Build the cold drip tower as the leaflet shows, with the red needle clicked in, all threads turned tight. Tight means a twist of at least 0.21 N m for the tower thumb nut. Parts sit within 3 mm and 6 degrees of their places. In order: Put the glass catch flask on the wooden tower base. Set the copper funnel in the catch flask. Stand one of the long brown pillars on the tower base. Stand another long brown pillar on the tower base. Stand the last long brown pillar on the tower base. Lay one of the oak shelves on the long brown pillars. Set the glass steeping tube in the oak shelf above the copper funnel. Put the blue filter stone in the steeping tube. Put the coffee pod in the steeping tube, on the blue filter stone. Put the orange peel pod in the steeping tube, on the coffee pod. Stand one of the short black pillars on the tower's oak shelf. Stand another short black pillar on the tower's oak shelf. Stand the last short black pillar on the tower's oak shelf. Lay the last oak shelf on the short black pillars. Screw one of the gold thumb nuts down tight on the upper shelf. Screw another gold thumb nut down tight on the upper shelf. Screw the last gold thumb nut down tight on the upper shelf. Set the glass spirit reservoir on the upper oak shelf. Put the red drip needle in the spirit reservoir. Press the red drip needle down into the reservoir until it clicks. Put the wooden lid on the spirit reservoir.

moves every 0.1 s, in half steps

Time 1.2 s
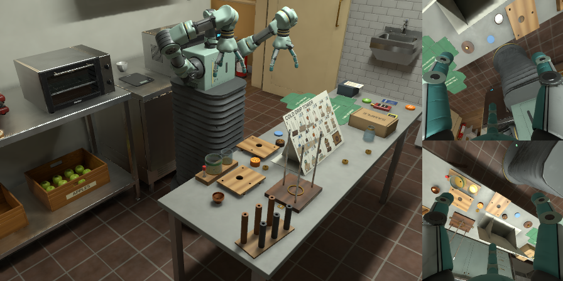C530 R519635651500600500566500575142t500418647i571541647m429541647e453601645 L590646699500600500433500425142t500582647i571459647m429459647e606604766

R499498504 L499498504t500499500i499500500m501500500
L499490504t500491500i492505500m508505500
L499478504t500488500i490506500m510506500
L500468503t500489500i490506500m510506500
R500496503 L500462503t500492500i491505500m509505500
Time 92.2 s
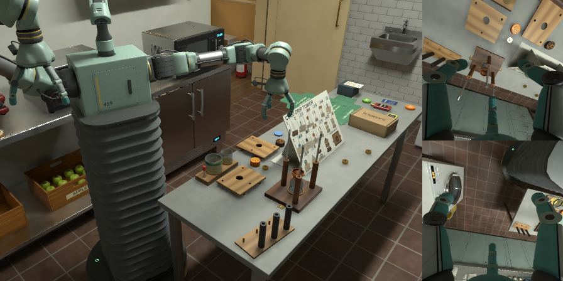C530 R384595486500600500587500550142t500418647i571541647m429541647e319561501 L564656581500600500481500598100t500558647i550471647m449471647e536613643

hold
L490504521500498500500
L487512546
L480524582498496499500
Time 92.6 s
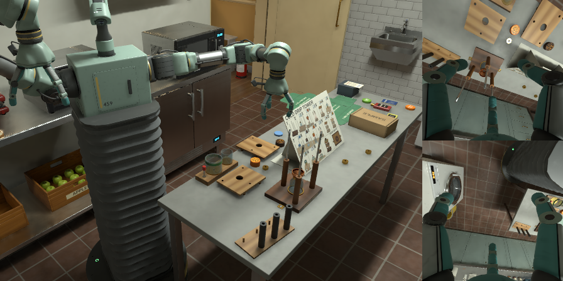C530 R384595486500600500587500550142t500418647i571541647m429541647e319561501 L564657583500600500480500598100t500558647i550471647m449471647e535614646

L474532607498494499500
L470538624498492499500
L469542629499492502500
L469550626499492502500
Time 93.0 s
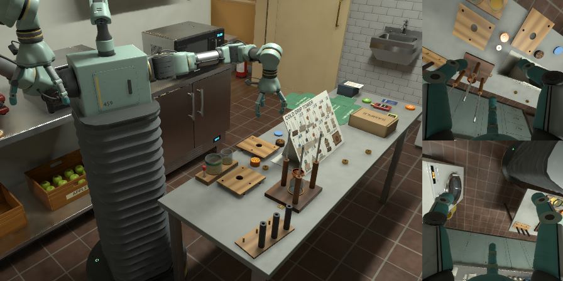C530 R384595487500600500587500550142t500418647i571541647m429541647e319561501 L560663602501600499476501597100t500558647i550471647m449471647e527620663

L470558622500494500500e428536599
L471570614500492500500e428544588
L473580609498492499500e424542583
L475594597498492499500e429544568
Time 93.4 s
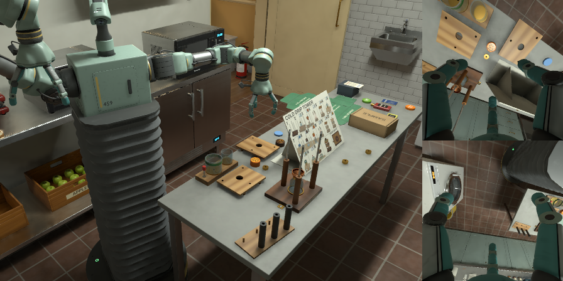C530 R384595486500600500587500550142t500418647i571541647m429541647e319561501 L555675621501600499472501596100t500558647i550471647m449471647e514626679

L477604588498492499500e434542556
L481610578499492502500e440544546
L480616573499492502500e443550536
L481618568498492499500
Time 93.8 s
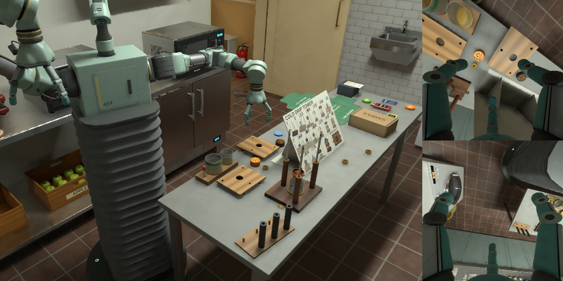C530 R384595486500600500587500550142t500418647i571541647m429541647e319561501 L552693635501600498468502595100t500558647i550471647m449471647e503634688

L483618567498494499500
R496498502 L483618567498494499500
L481618568498492499500e451558514
L483618567498492499500e453562509
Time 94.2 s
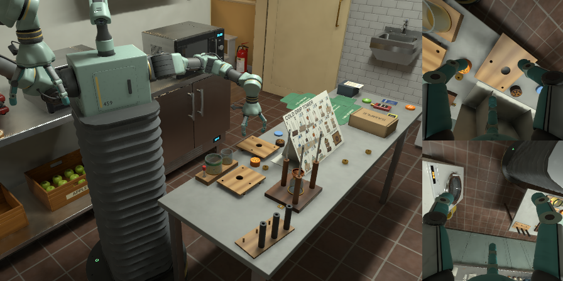C530 R384595486500600500587500550142t500418647i571541647m429541647e319561501 L549714647501600497464503593100t500558647i550471647m449471647e495642692

L484614562498492499500e459564502
L487600546e470554495
L491580529e481544492
L494550513
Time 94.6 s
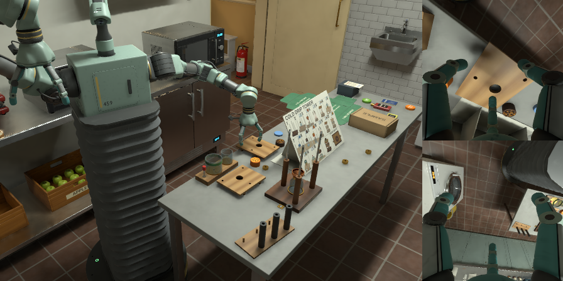C530 R384595486500600500587500550142t500418647i571541647m429541647e319561501 L547732655501600496461504592100t500558647i550471647m449471647e489652692

hold
L496506502
hold
hold
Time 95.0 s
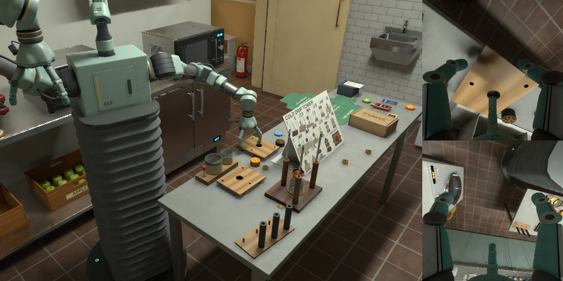C530 R384595486500600500587500550142t500418647i571541647m429541647e319561501 L547735656501600497461504592100t500558647i550471647m449471647e488654691

hold
L499504502
L500512500
L499520502
L497522500
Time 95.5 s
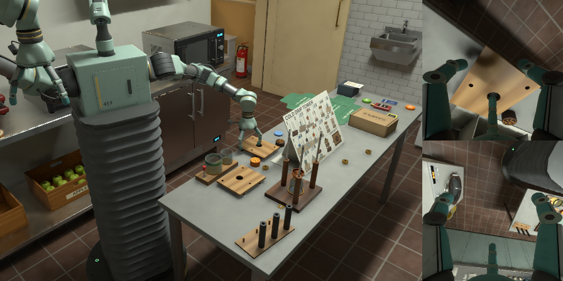C530 R384595486500600500587500550142t500418647i571541647m429541647e319561501 L547737656501600497461504592100t500558647i550471647m449471647e489655690

L497518500
L497514500
L499508502
hold
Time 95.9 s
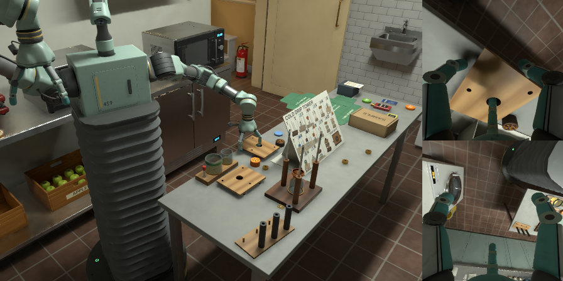C530 R384595486500600500587500550142t500418647i571541647m429541647e319561501 L547740656501600497461504592100t500558647i550471647m449471647e489657689

hold
hold
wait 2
Lt500493500i497502500m503502500
hold
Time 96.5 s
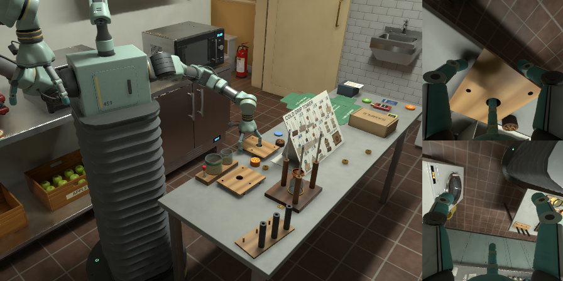C530 R384595486500600500587500550142t500418647i571541647m429541647e319561501 L547741656502600497461504592096t500554647i549472647m450471647e489657689

Lt500495500i497502500m503502500
Lt500499500i496502500m503502500
Lt500504500m503502500
Li496502500m504502500
Li496502500m504502500
Li496502500m504502500
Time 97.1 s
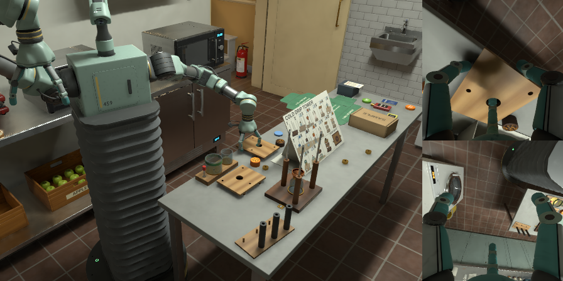C530 R384595486500600500587500550142t500418647i571541647m429541647e319561501 L547741656501600497461504592089t500556647i544475647m456474647e489657689

Lt500501500i501500500m504502500
Lt500497500i497502499m503502499
Lt500489499i487507498m512507498
Lt500480498i476513495m522512495
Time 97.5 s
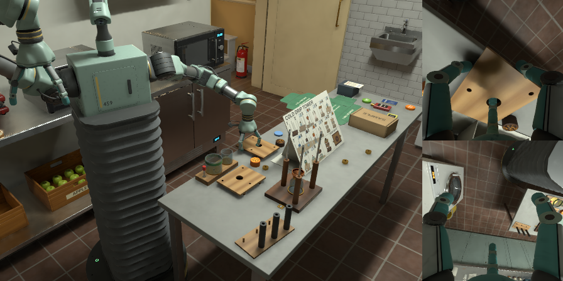C530 R384595486500600500587500550142t500418647i571541647m429541647e319561501 L547741656501600497461504592083t500553647i542477646m458477646e489657689

Lt500477496i471516491m529516491
hold
L497486500i472514492
L497466500
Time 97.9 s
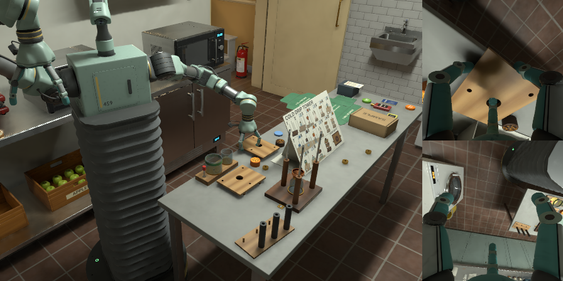C530 R384595486500600500587500550142t500418647i571541647m429541647e319561501 L547740656501600497461504592080t500550646i540478646m459477646e489657689

L497438500m529516492
L499408502t500480497e500452521
L497386500500500500500e500442524
L497372500e500436524
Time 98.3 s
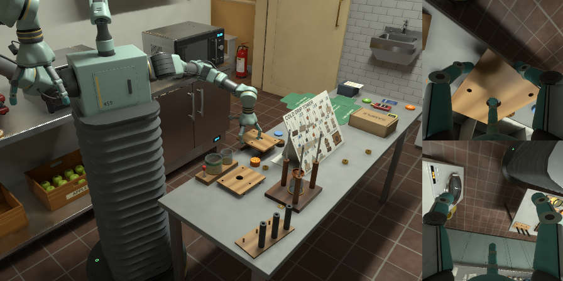C530 R384595486500600500587500550142t500418647i571541647m429541647e319561501 L547728656501600497461504592080t500550646i540478646m459477646e488650693

L497370500
L497370500
L497382500
L497402500
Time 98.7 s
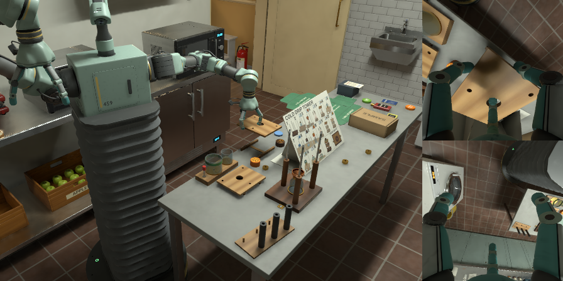C530 R384595486500600500587500550142t500418647i571541647m429541647e319561501 L547707656501600497461503592080t500550646i540478646m459477646e488638696

L497430500i472513492
L497460500
hold
hold
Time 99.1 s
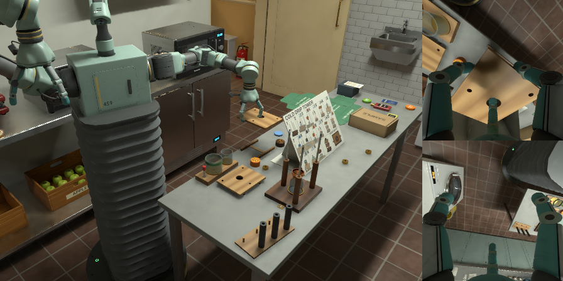C530 R384595486500600500587500550142t500418647i571541647m429541647e319561501 L547699656501600497461503592080t500550646i540478646m458477646e489633697

hold
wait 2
L500474497501508498500i471512492m530515492e503494500
L502450491501518498500
L505420485498530499500
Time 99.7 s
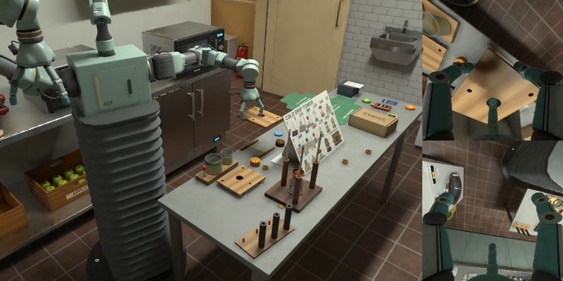C530 R384595486500600500587500550142t500418647i571541647m429541647e319561501 L547696655501600497464503593080t500550646i540477646m458477646e489632697

L508402478498538499500
L513396469500544500500
L521400457500548500500
L528412445500550500500e558456468
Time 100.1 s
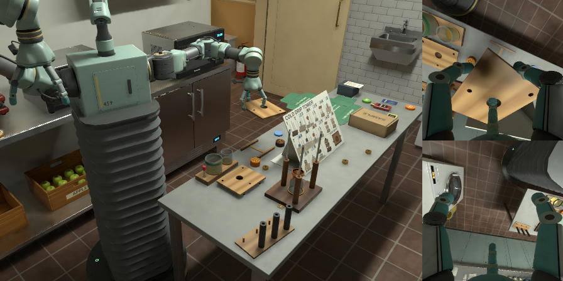C530 R384595486500600500587500550142t500418647i571541647m429541647e319561501 L550680650500600497487503599080t500550646i540477646m458477647e494622696

L534424432498550499500
L543440419498550499500
L547452408500548500500
L552462399500548500500m530514492
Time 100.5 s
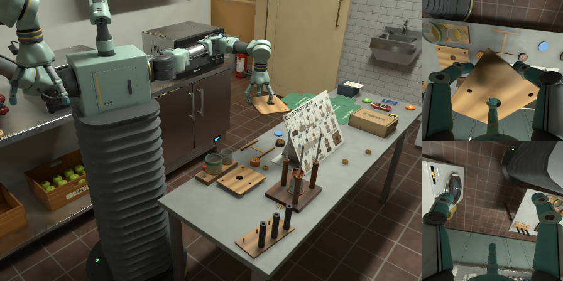C530 R384595486500600500587500550142t500418647i571541647m429541647e319561501 L557669638499600497516503599080t500550646i540477646m458477647e506616687

L554468394498548499500
L555472392498550499500
L555474392500550497500
L557478391500548497500
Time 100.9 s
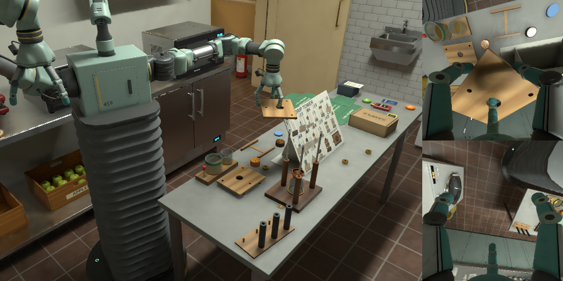C530 R384595486500600500587500550142t500418647i571541647m429541647e319561501 L567665620498600497544503590080t500550646i540477646m458476646e520614673

L557480391498548499500
L557484391498548499500
L557484391498548499500
Re505500497 L555486389498550499500e553518367
